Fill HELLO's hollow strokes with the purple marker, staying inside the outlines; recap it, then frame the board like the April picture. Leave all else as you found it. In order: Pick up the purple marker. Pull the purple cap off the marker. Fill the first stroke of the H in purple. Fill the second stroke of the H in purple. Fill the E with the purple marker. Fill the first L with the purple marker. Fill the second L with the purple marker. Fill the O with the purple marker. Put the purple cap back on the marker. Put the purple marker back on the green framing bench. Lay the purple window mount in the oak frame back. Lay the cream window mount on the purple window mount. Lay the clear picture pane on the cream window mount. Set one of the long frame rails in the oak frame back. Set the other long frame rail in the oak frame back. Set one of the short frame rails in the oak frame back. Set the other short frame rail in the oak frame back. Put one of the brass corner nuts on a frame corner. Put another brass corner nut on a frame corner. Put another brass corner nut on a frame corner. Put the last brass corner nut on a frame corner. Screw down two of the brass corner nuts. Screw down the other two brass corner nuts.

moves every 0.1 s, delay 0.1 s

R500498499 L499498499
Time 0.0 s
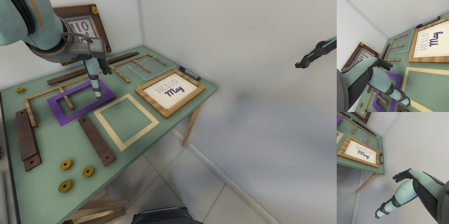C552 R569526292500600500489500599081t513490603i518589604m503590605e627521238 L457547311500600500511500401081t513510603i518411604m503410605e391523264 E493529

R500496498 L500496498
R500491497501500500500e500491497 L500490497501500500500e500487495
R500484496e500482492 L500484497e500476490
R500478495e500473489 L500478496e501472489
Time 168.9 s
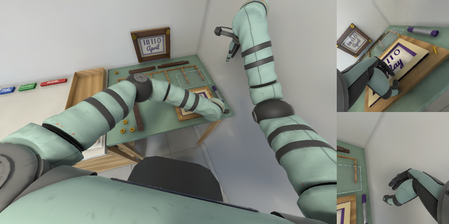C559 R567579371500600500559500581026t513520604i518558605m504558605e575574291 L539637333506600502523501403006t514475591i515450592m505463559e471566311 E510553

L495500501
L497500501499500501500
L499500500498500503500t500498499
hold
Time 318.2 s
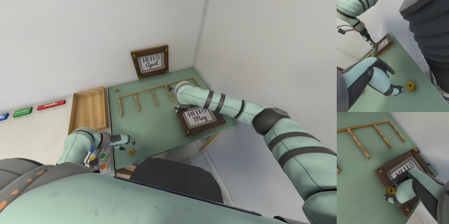C557 R512630334460591489576540552019t512524604i518555605m504556605e577577291 L447636287504600497411502455024t512486605i512436605m505464562e403607213 E512553

R511498499504495489500 L500502490504506506500e431452516
R513498500505495486500 L499500493502503502500e461469512
R515498500506495485500 L500499497e489490503
R517498499506495485500
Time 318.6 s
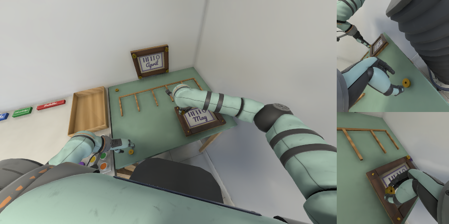C557 R518630334477597493577522559019t512524604i518555605m504556605e577574292 L447636285500600500409500459024t512486605i512436605m505464562e386594217 E512553

R517498499506495485500
R516499499506494485500
R512499500504495488500
hold
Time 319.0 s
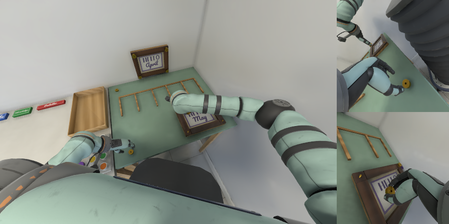C557 R525630334500600500575500567019t512524604i518555605m504556605e576571293 L447636285500600500409500459024t512486605i512436605m505464562e385594217 E512553

hold
hold
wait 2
Re500507497
Re500525489
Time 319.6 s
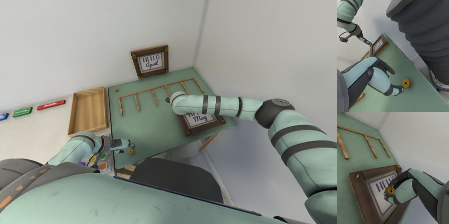C557 R525630334500600500575500567019t512524604i518555605m504556605e576572293 L447636285500600500409500459024t512486605i512436605m505464562e385594217 E512553

Re497542480
Re491549475
Re485548472
Re479544470
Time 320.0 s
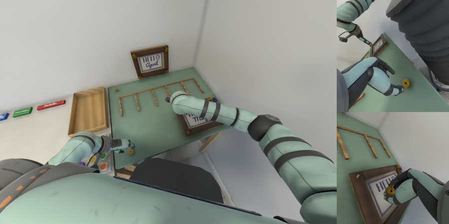C557 R525630334499600499575501566019t512524604i518555605m504556605e573592283 L447636285500600500409500459024t512486605i512436605m505464562e385594217 E512553

Re476537471
Re475530474
R500499498501500499500e482519483
Re492507493
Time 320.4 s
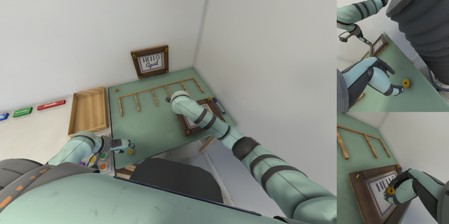C557 R525630334499600499575501566019t512524604i518555605m504556605e563604273 L447637285500600500409500459024t512486605i512436605m505464562e385594217 E512553

R501498499t501509498
hold
hold
R518500496501502500500
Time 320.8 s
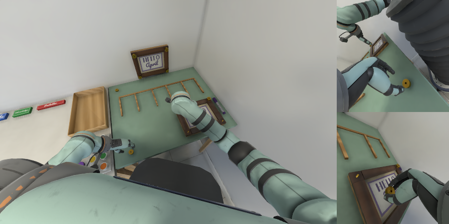C557 R525630334500600500575500566019t513524604i518555605m504555605e563605272 L447636285500600500409500459024t512486605i512436605m505464562e385594217 E512553

R536502492501504500500
R543503490500505500500
R543503491500505500500
R542503491500505500500
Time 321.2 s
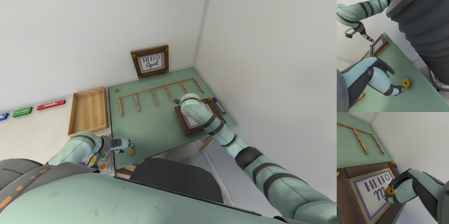C557 R539631332500600501579500562019t513524604i518555605m504555605e574608265 L447636285500600500409500459024t512486605i512436605m505464562e385594217 E512553

R541503491500505500500
R541503492500505499500
R542503492500505499500
R542502491499505500500
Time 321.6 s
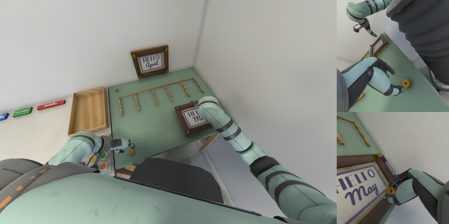C557 R558633328500600501583500556019t513524604i518555605m504555605e586608258 L447637285500600500409500459024t512486605i512436605m505464562e385594217 E512553

R540503491500505500500e527494485
R532507493500504500500e524493489
R522510495500503500500e517494492
R513509497
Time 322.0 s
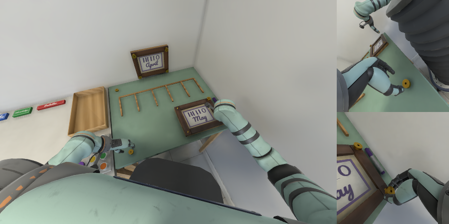C557 R573636325500600500586500550019t513524604i518555605m504555605e595606252 L447636285500600500409500459024t512486605i512436605m505464562e385594218 E512553

R507505498500501499500
R504502499
hold
R500498499
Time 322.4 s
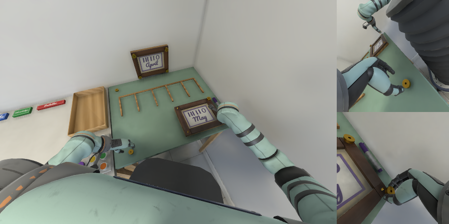C557 R576639325501600500587499549019t513524604i518555605m504555605e597605251 L447636285500600500409500459024t512486605i512436605m505464562e385594217 E512553

hold
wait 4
R499499499
hold
hold
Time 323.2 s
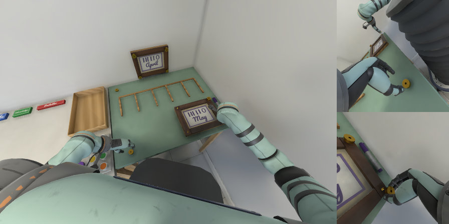C557 R576639325501600500587499549019t513524604i518555605m504555605e597605251 L447636285500600500409500459024t512486605i512436605m505464562e385594217 E512553

hold
R498498506
R495499511
R496500508
R499501503
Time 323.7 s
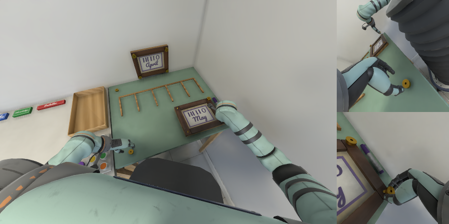C557 R574639328501600500587499549019t513524604i518555605m504555605e595605254 L447636285500600500409500459024t512486605i512436605m505464562e385594217 E512553

R500502500
R500502499
R500502498
R500501499
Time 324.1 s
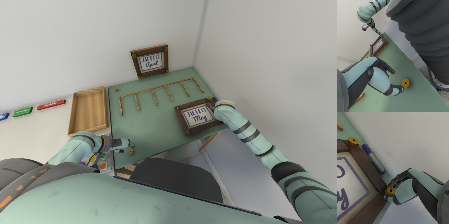C557 R574640328501600500587499549019t513524604i518555605m504555605e595605254 L447636285500600500409500459024t512486605i512436605m505464562e385594217 E512553

R500500499
hold
hold
R501496499
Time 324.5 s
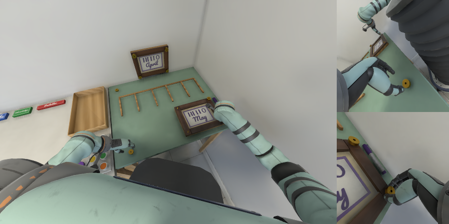C557 R574641328501600500587499549019t513524604i518555605m504555605e595605254 L447636285500600500409500459024t512486605i512436605m505464562e385594218 E512553

R501493498
R502493494
R504495491
R503497491
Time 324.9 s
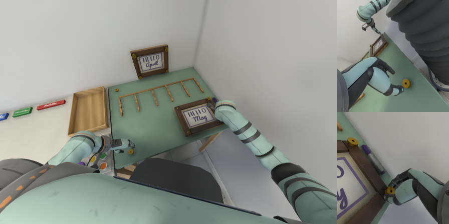C557 R575639326500600500587499549019t513523604i518555605m504555605e596605252 L447636285500600500409500459024t512486605i512436605m505464562e385594217 E512553

R502498494
R502498497
hold
hold
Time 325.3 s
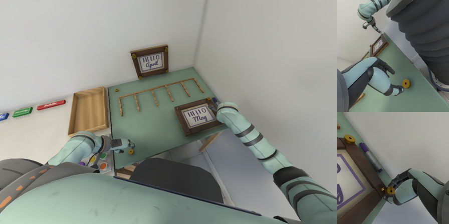C557 R576638325500600500587499549019t513523604i518555605m504555605e596606251 L447636285500600500409500459024t512486605i512436605m505464562e385594217 E512553

hold
hold
R498499506e500496507
R496500511
R497501508
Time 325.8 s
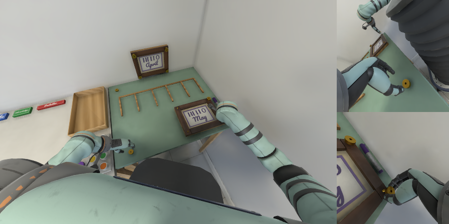C557 R575639327501600500587499549019t513523604i518555605m504555605e596605254 L447636285500600500409500459024t512486605i512436605m505464562e385594218 E512553

R499501503
R500501499
R501501498
R500500499
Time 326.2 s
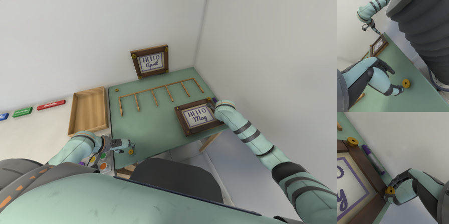C557 R575640328501600500587499549019t513523604i518555605m504555605e596605254 L447636285500600500409500459024t512486605i512436605m505464562e385594217 E512553

R500499500
R499499500
R499499498
R501498498
